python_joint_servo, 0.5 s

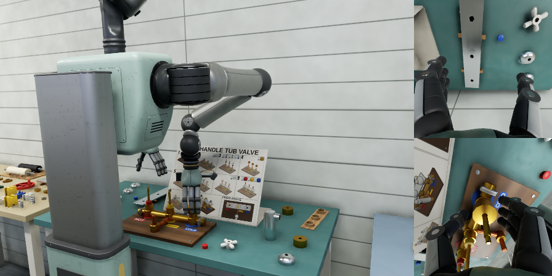R joints 92 17 -124 125 -61 -14 -12, 316 -86 82, -5 -2 -100, -90 -43 6, 56, tips 0 -37 145, 23 36 146, 0 37 146, -23 36 146. L joints 90 45 -106 95 -74 -3 46, 537 269 135, 1 0 -100, 8 100 0, 126, tips 0 76 145, 23 -73 146, 0 -74 147, -23 -75 147. Torso joints 822. Base. Camera -732 -697 545, 88 45 -17, 45 -89 -4
right.servo_j([1.609, 0.291, -2.166, 2.181, -1.066, -0.236, -0.216])
right.gripper.move(0.056)
right.move_thumb(0.000, -0.037, 0.145)
right.move_index(0.023, 0.036, 0.146)
right.move_middle(0.000, 0.037, 0.146)
right.move_ring(-0.023, 0.036, 0.146)
left.servo_j([1.562, 0.782, -1.844, 1.664, -1.285, -0.044, 0.795])
left.gripper.move(0.126)
left.move_thumb(0.000, 0.076, 0.145)
left.move_index(0.023, -0.073, 0.146)
left.move_middle(0.000, -0.074, 0.147)
left.move_ring(-0.023, -0.075, 0.147)
torso.move(0.822)
base.move(0.000, 0.000, 0.000)

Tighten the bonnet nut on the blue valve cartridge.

right.servo_j([1.682, 0.182, -2.259, 2.202, -0.995, -0.249, -1.142])
left.servo_j([1.560, 0.781, -1.845, 1.663, -1.283, -0.045, 0.795])
left.move_thumb(0.000, 0.075, 0.145)
left.move_index(0.023, -0.074, 0.146)
left.move_ring(-0.023, -0.074, 0.147)
torso.move(0.823)
